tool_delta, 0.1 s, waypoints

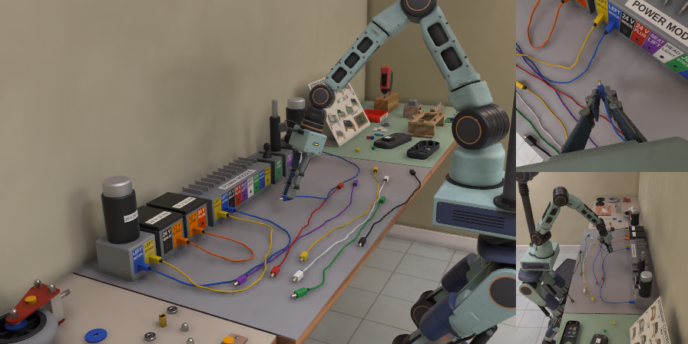R 73 579 1507, -34 93 -15, -41 0 91, 12. Base. Camera 661, -1 33 95, 100 3 0

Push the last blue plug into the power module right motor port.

R489550496486500533488 B500500500
